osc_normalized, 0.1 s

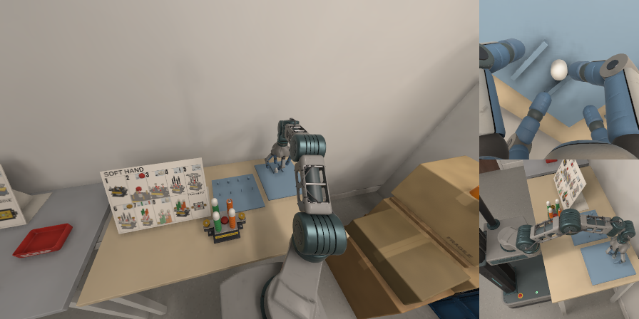R 684 -203 71, 0 0 -100, -4 100 0, 105, tips 0 -64 158, 28 0 157, 0 61 158, -28 0 157. Base. Camera 23 149 748, 74 -13 -67, -17 -99 0

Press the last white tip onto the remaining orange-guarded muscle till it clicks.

[0.000, 0.000, 0.000, 0.000, 0.000, 0.000, -0.35, 0.000, 0.000, 0.000, 0.000, 0.000, 0.000, 0.000, 0.000, 0.000, 0.000, 0.000, 0.000, 0.000, 0.000, 0.000]
